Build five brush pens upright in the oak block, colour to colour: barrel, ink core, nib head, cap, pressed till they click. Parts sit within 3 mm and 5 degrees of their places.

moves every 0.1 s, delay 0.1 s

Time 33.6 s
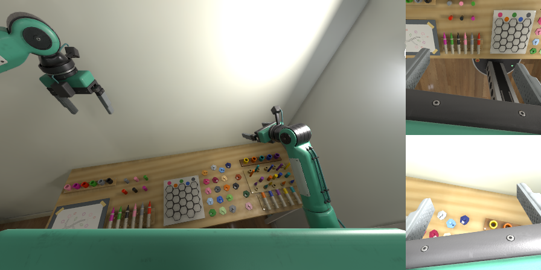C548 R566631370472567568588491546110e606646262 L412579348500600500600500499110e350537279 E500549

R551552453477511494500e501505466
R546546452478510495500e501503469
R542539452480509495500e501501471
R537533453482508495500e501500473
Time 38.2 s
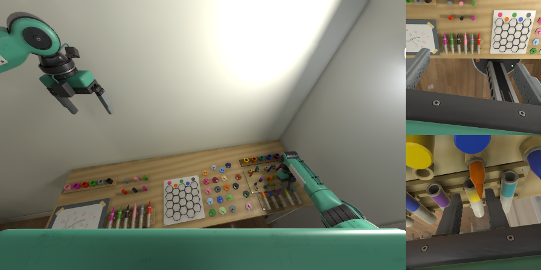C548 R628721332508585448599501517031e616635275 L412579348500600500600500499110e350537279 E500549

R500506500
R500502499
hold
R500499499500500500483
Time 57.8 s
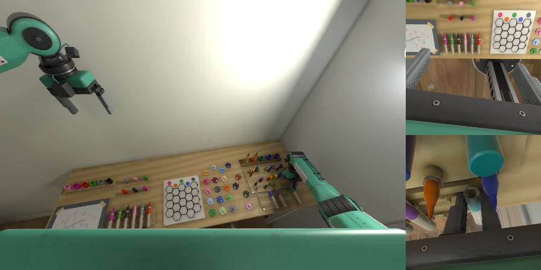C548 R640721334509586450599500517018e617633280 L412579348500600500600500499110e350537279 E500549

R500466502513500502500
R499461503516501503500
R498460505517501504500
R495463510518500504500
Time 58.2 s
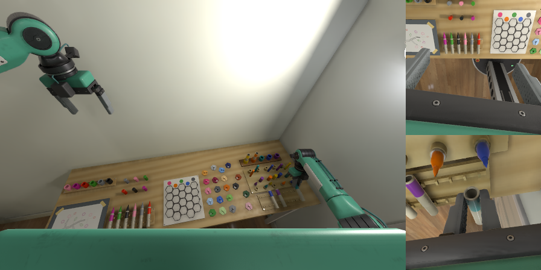C548 R639708335506594465599500517018e626632264 L412579348500600500600500499110e349537279 E500549

R491468515518500504500
R486474521518500504500
R484479526518500503500
R480484530518500503500
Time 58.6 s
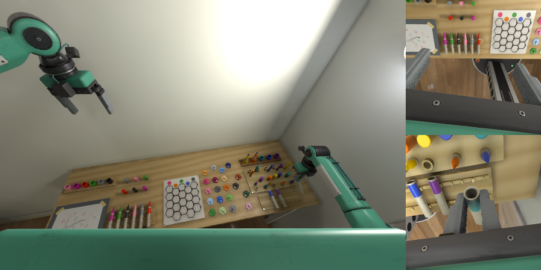C548 R636694342501600492599500517018e631631254 L412579348500600500600500499110e350537279 E500549

R478488534519500503500
R476490535519500503500
R476489535518500503500
R477488535518500504500
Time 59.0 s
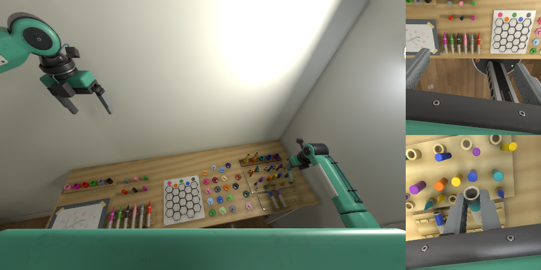C548 R627688357497598519599500517018e627634252 L412579348500600500600500499110e350537279 E500549

R477488536519500504500
R477489535519500503500
R477489534519500503500
R479492531518500503500
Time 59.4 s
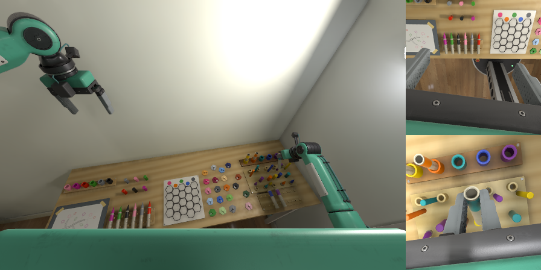C548 R616684372492589545599501517018e621639254 L412579348500600500600500499110e350537279 E500549

R482498527518500503500
R486506522519500503500
R489513517519500503500e478513495
R492520512518500504500
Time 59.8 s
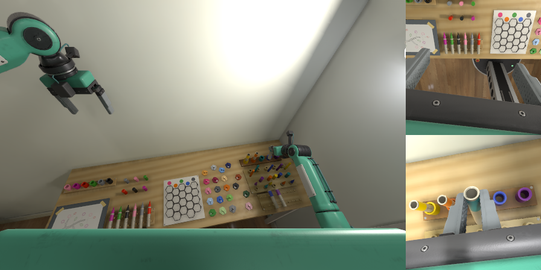C548 R609683385488573567599500517018e613644254 L412579348500600500600500499110e350537279 E500549

R495524507517500503500
R499521502513500502500
R501515500508500501500
R501508499504500501500
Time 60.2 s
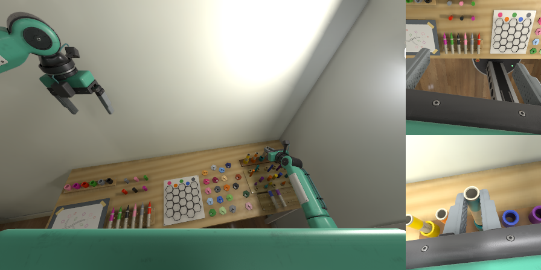C548 R606692389485554583599501517018e608647252 L412579348500600500600500499110e350537279 E500549

hold
hold
hold
R500503499
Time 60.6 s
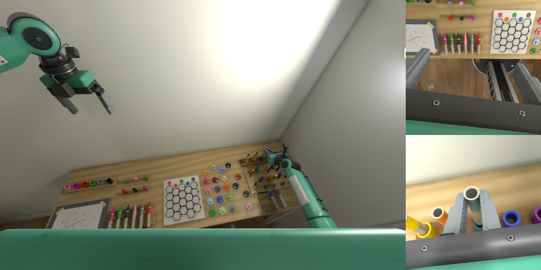C548 R606694389485551585599501517018e609646252 L412579348500600500600500499110e350537279 E500549

R500508499
R501514499
R501517499
R499518499
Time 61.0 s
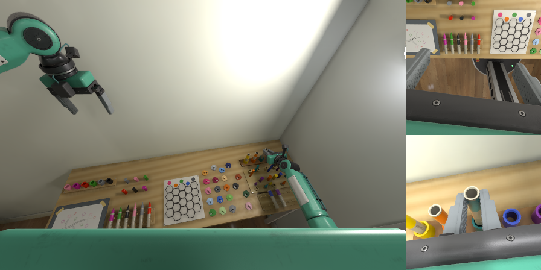C548 R606697389485552584599501517018e609646253 L412579348500600500600500499110e350537279 E500549

R500513499
R500507499
hold
hold
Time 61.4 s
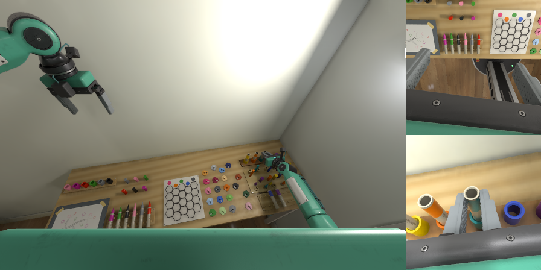C548 R606704389485551584598501517018e610645254 L412579348500600500600500499110e350537279 E500549

hold
R500499499500500500513
hold
hold
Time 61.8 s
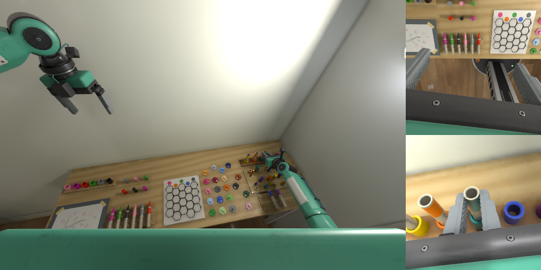C548 R606704389485551584599501517020e610645254 L412579348500600500600500499110e350537279 E500549

hold
R500498499
R500493499498500499500
R500486499495500499500
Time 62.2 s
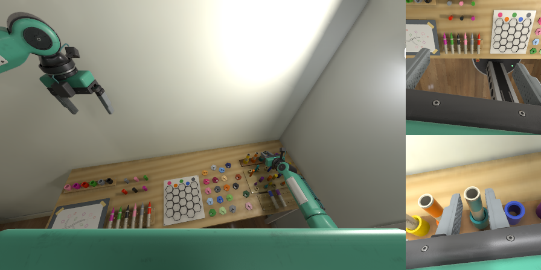C548 R606703389485551584599501517031e610645254 L412579348500600500600500499110e350537279 E500549

R500476498490500498500
R501469496486500497500
R502468494483501497500
R502471491482501497500
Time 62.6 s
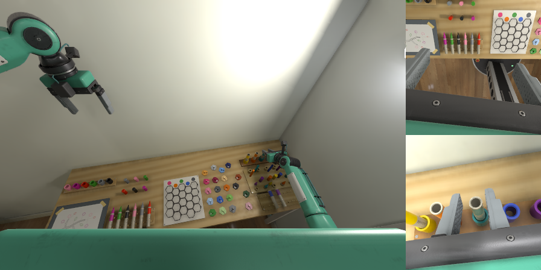C548 R606694389486563576598500517031e608646254 L412579348500600500600500499110e350537279 E500549

R501478485482500497500
R500487478482500497500
R499497472482500497500
R499504466482500497500
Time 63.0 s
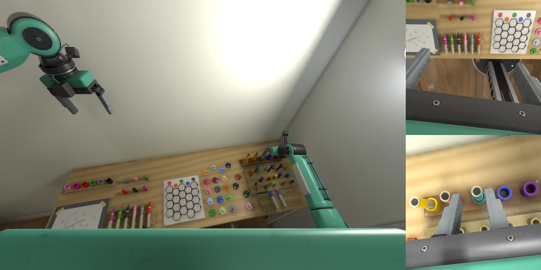C548 R606685382491582557599500516031e612644257 L412579348500600500600500499110e350537279 E500549

R498509462482499497500e505498497
R499510461482499497500
R499511461482500498500
R499511461482500498500
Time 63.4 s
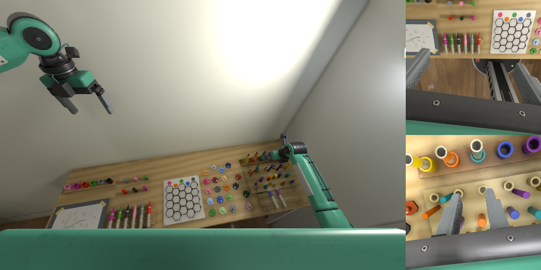C548 R606688367495594533599499517031e615642256 L412579348500600500600500499110e350537279 E500549

R498511460482500497500
R499511460482500497500
R499510461482500497500
R499510462482500497500
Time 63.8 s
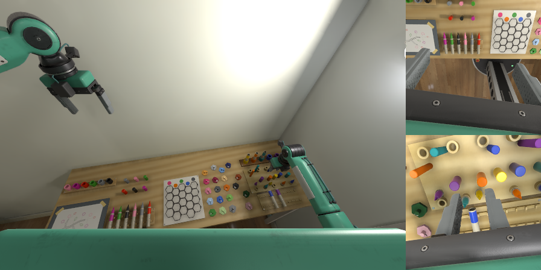C548 R605693350499600507599500516031e617641254 L412579348500600500600500499110e350537279 E500549

R499513465482500497500
R499517469482500497500
R499520474482500497500
R500523479482500497500
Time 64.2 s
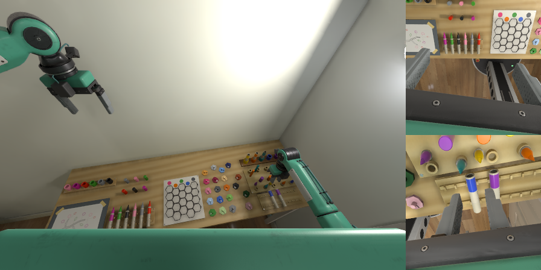C548 R605699336504598480599499517031e617641254 L412579348500600500600500499110e350537279 E500549

R500527484482500498500
R501528489484500498500
R500522494488500498500
R501515497492500498500
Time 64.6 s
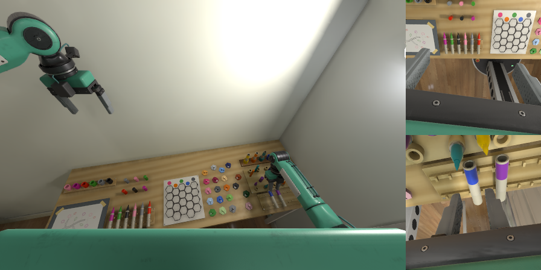C548 R605711329507589455599501517031e612642262 L412579348500600500600500499110e350537279 E500549

R500507498
hold
hold
hold
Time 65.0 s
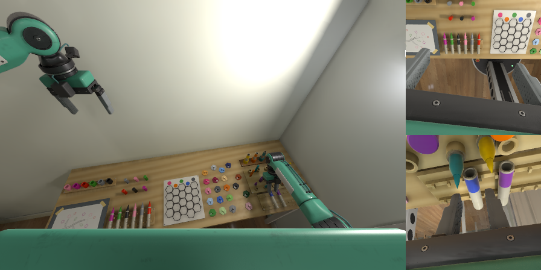C548 R605715328509586449599500517031e610643266 L412579348500600500600500499110e350537279 E500549

R501505500
R501510500
R500514499
R500515499
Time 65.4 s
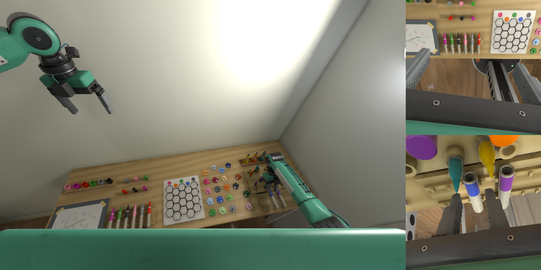C548 R605717328508586449599500517031e609643267 L412579348500600500600500499110e350537279 E500549

R500511499
R500506499
R500502499
hold
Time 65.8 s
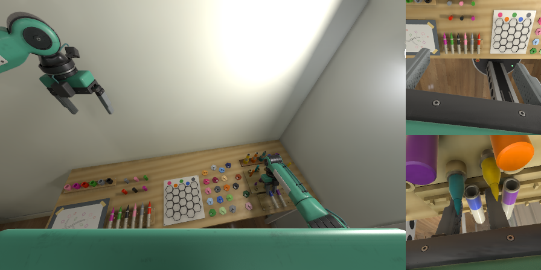C548 R605722328508586449599500516031e607643268 L412579348500600500600500499110e350537279 E500549

R501500499500499500483
hold
R501499499500500500500
hold
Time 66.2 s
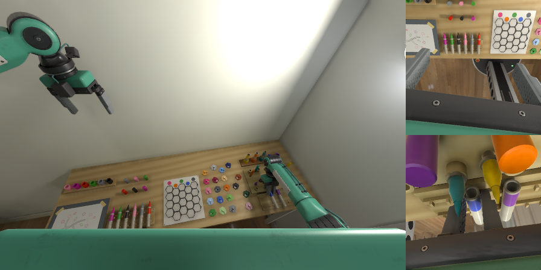C548 R605722328509586449598500517018e607643268 L412579348500600500600500499110e350537279 E500549

R500498499
R500492500501500500494
R500485500503500501500
R500477501508500502500
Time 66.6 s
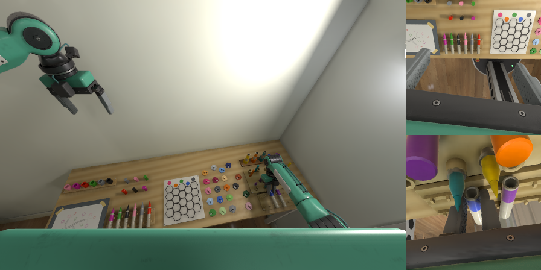C548 R605720328509586450599500517018e608643268 L412579348500600500600500499110e350537279 E500549

R500470501513500502500
R501465504516500503500
R501465507517500504500
R502468513518500503500
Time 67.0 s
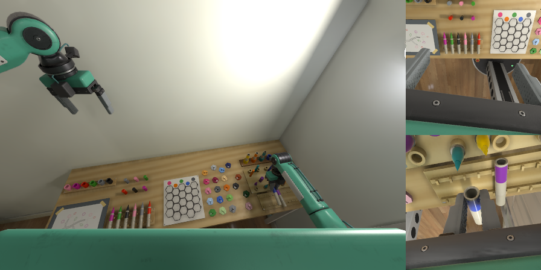C548 R605705331505596472598500517018e616642254 L412578348500600500600500499110e350537279 E500549

R504472519518500503500
R507478527518500504500
R510482534518500504500
R510485537518500503500
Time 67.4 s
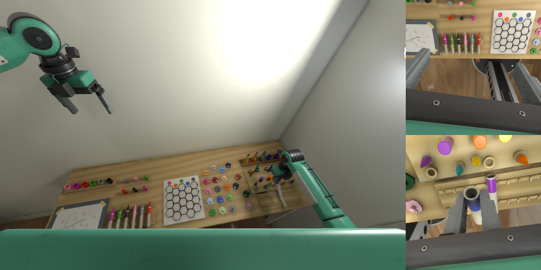C548 R608695342500600498598500517018e620640250 L412579348500600500600500499110e350537279 E500549

R511486539519501503500
R511486540519500503500
R511486540518500503500
R511486540518500503500
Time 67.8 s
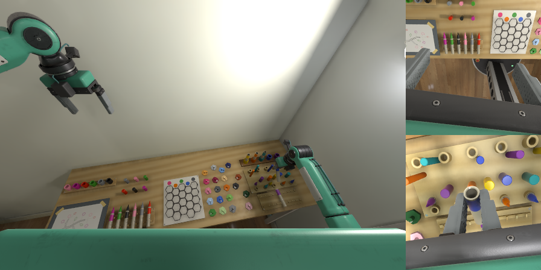C548 R611690357496597522599500517018e620640251 L412579348500600500600500499110e350537279 E500549

R512485540519500503500e493503508
R511485539519500503500
R511486538519500503500
R510491535519500503500
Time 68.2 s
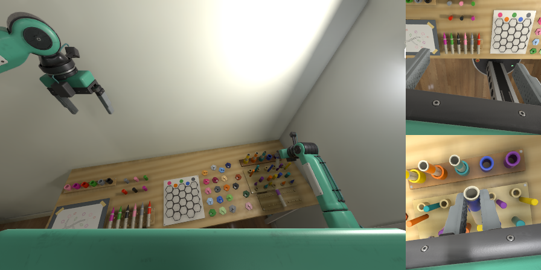C548 R616684375492588548599500517018e618640255 L412579348500600500600500499110e350537279 E500549

R508497531518500504500
R506504525518500504500
R505511520519500503500
R503519513518500503500
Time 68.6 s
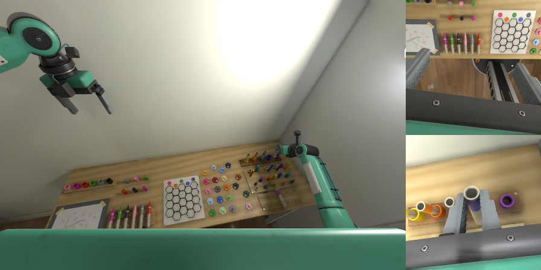C548 R620684388487571569598501517018e615642257 L412579348500600500600500499110e350537279 E500549

R502523508517500503500
R500521503513501502500
R500516500508501501500
R500508499504500501500
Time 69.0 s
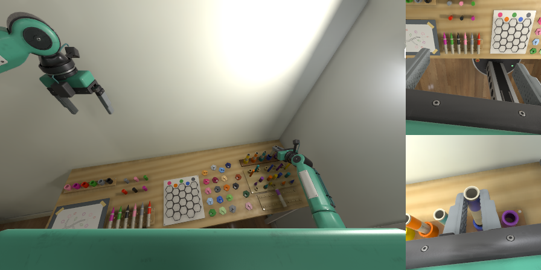C548 R621693392486553583599501517018e611644256 L412579348500600500600500499110e350537279 E500549

hold
hold
hold
R499503499500500499500
R499508499
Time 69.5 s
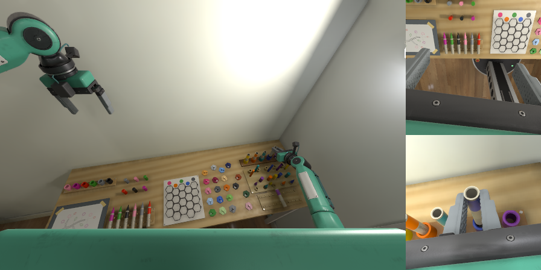C548 R621694392485551584599501517018e610645256 L412579348500600500600500499110e350537279 E500549

R499514499
R500518499
R500518499
R500513499
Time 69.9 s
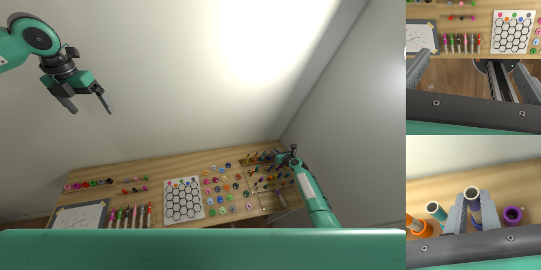C548 R620700392486551585599500517018e609645258 L412579348500600500600500499110e350537279 E500549

R500506499
hold
hold
hold
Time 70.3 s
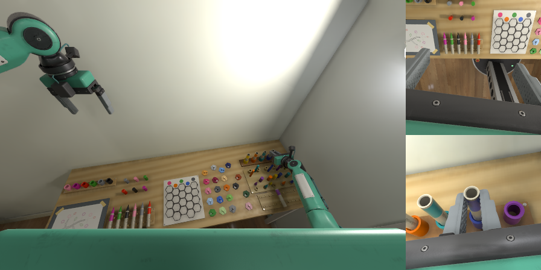C548 R620704392486552584599500517018e608645259 L412579348500600500600500499110e350537279 E500549

R500499499500500500513
hold
hold
hold
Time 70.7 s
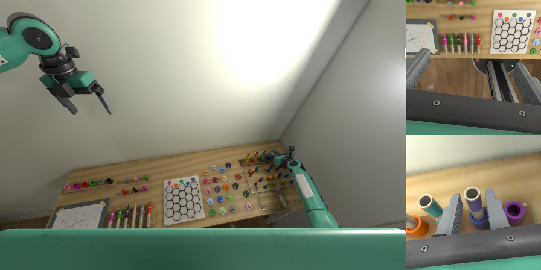C548 R620704392486552584599500517031e608645259 L412579348500600500600500499110e350537279 E500549

R500498499
R500493499498500500500
R500486498495500499500
R500477498491499498500
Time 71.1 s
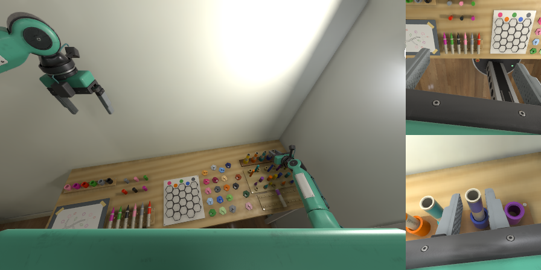C548 R620702392486554583599500517031e608645259 L412579348500600500600500499110e350537279 E500549

R500470496486499498500e510494503
R501467494483500497500
R501470491482501497500
R500478485482501497500
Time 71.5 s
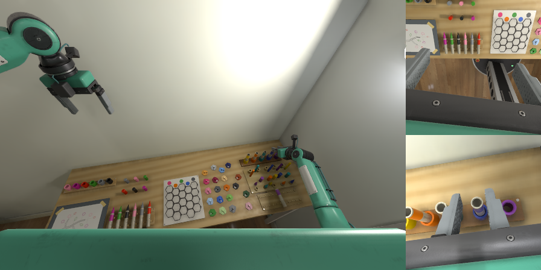C548 R620690390488571570598500517031e613643259 L412579348500600500600500499110e350537279 E500549

R500487479482500497500
R499497471482500497500
R498504465482500497500
R497509462482500497500
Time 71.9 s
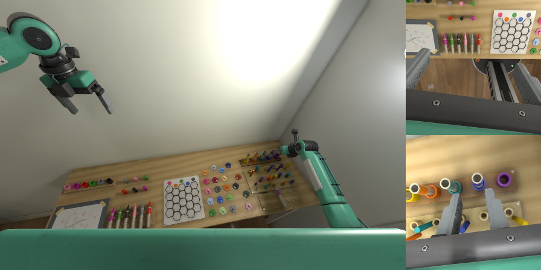C548 R620686380492587548599500517031e619639260 L412579348500600500600500499110e350537279 E500549

R497510462483500497500
R496511461482500498500
R497511460482500497500
R497510460482500497500
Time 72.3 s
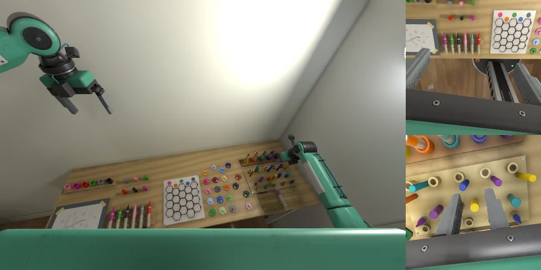C548 R619690363497597524599500516031e622637257 L412579348500600500600500499110e350537279 E500549

R497510460482500498500
R497509461482500498500
R497510461482500497500
R498513464482500497500
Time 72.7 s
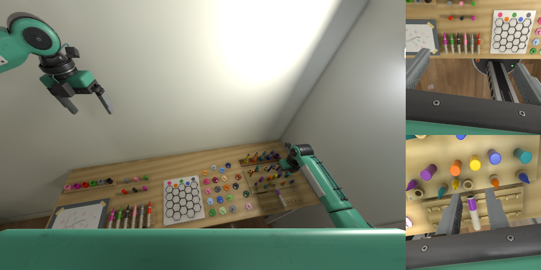C548 R617695346501600497599500516031e624636255 L412579348500600500600500499110e350537279 E500549

R498516469482500497500
R498520475482500497500
R499523479482500497500
R500526484482500497500
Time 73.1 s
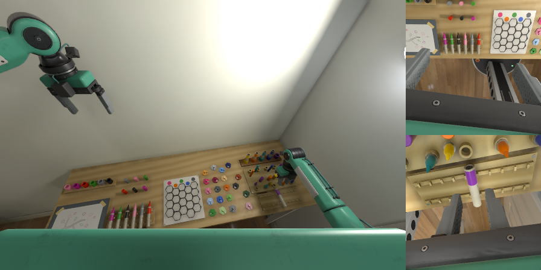C548 R616703334505595470599500517031e623637257 L412579348500600500600500499110e350537279 E500549

R500528489484500497500
R500523494488500498500
R500515497492500499500
R500506498
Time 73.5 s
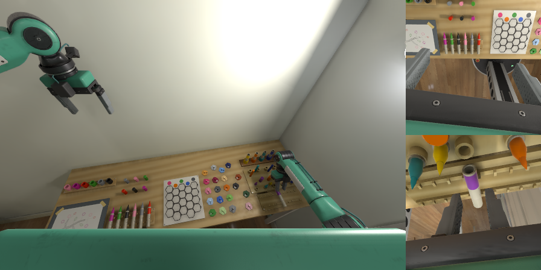C548 R616714330508587451599500516031e617638267 L412579348500600500600500499110e350537279 E500549

hold
hold
hold
R501505499
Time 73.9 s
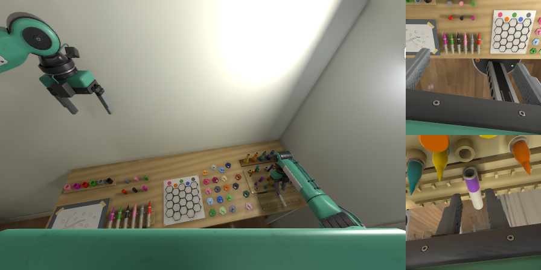C548 R616715330509586449599500517031e615638269 L412579348500600500600500499110e350537279 E500549

R500511499
R500514500
R500515500
R500511500
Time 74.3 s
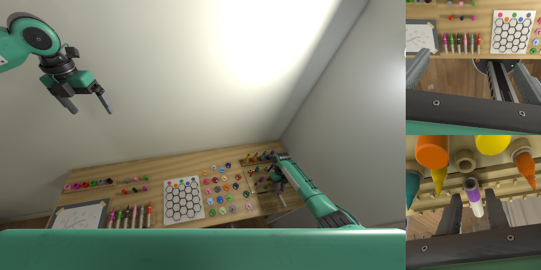C548 R616720330509586449599500516031e614639270 L412579348500600500600500499110e350537279 E500549

R500506499500499500500
hold
hold
R500500498500500500483
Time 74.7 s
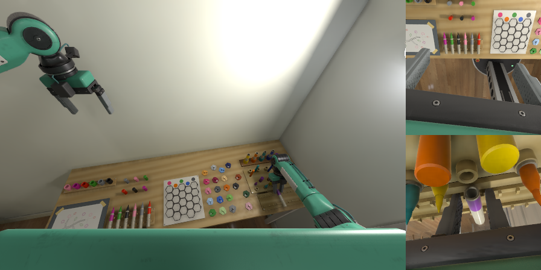C548 R616722330509586449598500517031e612639272 L412579348500600500600500499110e350537279 E500549

hold
R500499499
hold
R501498499
R501492499501500500494
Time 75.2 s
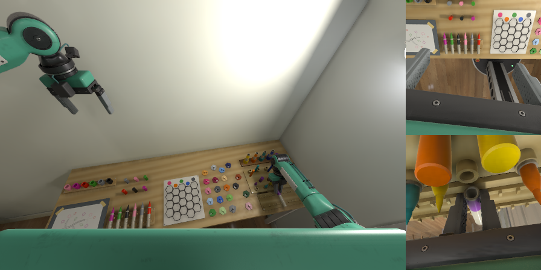C548 R616722330509586449598500517018e612639271 L412579348500600500600500499110e350537279 E500549

R500485500503500501500
R500475501508500502500
R500466502513501502500
R500461503516501503500
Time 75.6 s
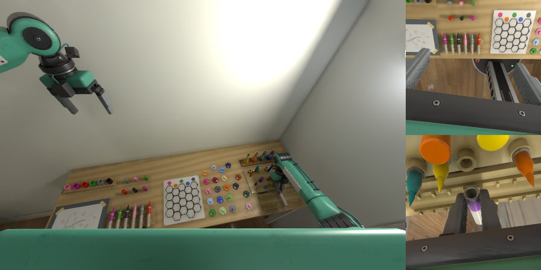C548 R616716330508589454598500518018e616639266 L412579348500600499600500499110e350537279 E500549

R500460505518500504500
R502463511518500503500
R504468517518500503500
R507474525518500504500
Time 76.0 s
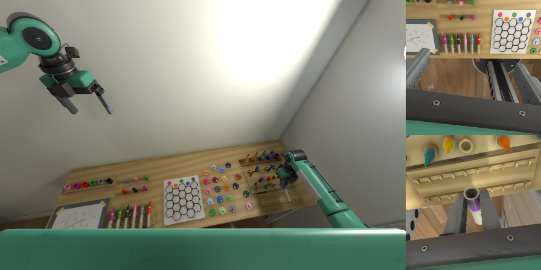C548 R617698335504598482599499517018e626635252 L412578348500600500600500499110e350537280 E500549

R509480531518500504500
R512484536518500503500
R513487540519500503500e496503506
R513489541519500503500
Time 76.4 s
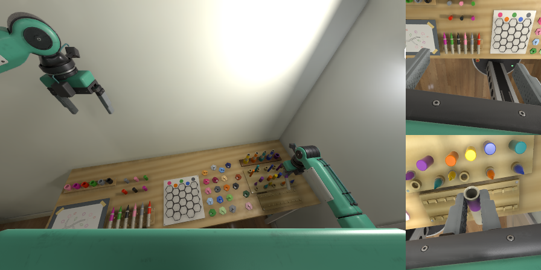C548 R620691347499600505599500517018e628634251 L412579348500600500600500499110e350537279 E500549

R513489541518500503500
R513488542518500503500
R513489542519500503500
R513489541519500503500
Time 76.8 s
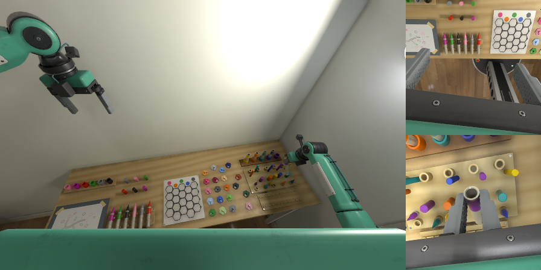C548 R626686365494595532599501517018e626635254 L412578348500600500600500499110e350537279 E500549

R513490540519500503500
R512493537519500503500
R510499532518500503500
R508505527518500503500
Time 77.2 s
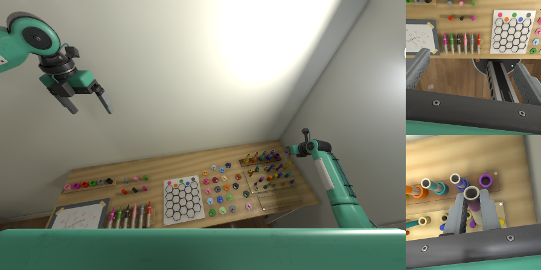C548 R632682383490582556598500517018e623636259 L412578348500600500600500499110e350537279 E500549

R506512521519500503500
R503520514519500503500
R501524508517500503500
R501522503513501502500
